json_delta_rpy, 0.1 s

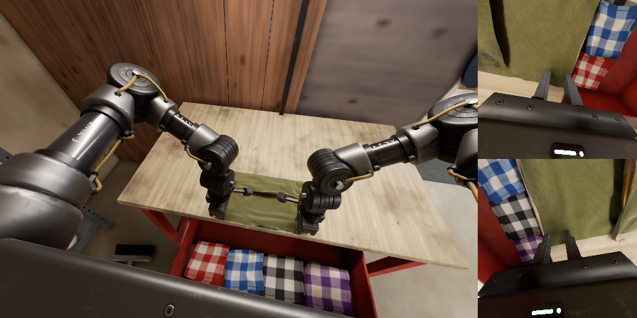R 379 -145 841, 0 0 -100, 100 0 0, 26. L 379 119 841, 0 0 -100, -100 0 0, 27. Base. Camera 126 14 1456, 63 12 -77, 18 -98 0

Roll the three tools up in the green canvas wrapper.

{"right": {"position": {"x": 0.6, "y": -0.8, "z": -2.2}}, "left": {"position": {"x": -0.2, "y": 0.2, "z": -2.7}}}
